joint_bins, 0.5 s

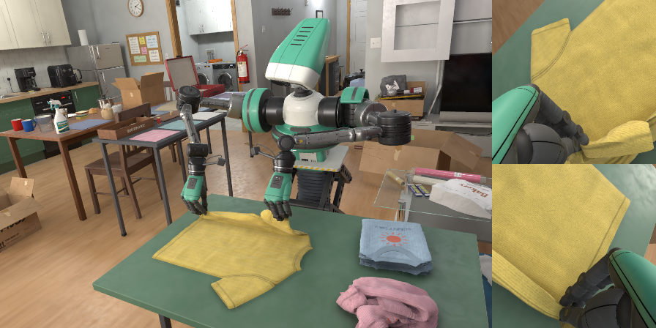R joints -47 128 45 107 88 -54 52, 521 -234 47, -34 0 -94, 94 0 -34, 0, tips 16 39 125, 22 52 126, 6 52 126, -13 47 122, -27 49 110. L joints 107 36 -94 99 75 -78 61, 548 75 102, -29 2 -96, -95 7 29, 0, tips 11 -49 123, 22 -49 125, 2 -55 128, -12 -46 122, -27 -49 110. Torso joints 166. Base. Camera 1429 481 628, -81 -47 -34, -47 88 -9

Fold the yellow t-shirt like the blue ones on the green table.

110 151 140 83 176 106 89 0 128 128 128 128 128 128 128 128 128 128 128 128 128 128 128 118 102 132 68 146 129 74 0 128 128 128 128 128 128 128 128 128 128 128 128 128 128 128 128 128 128 128
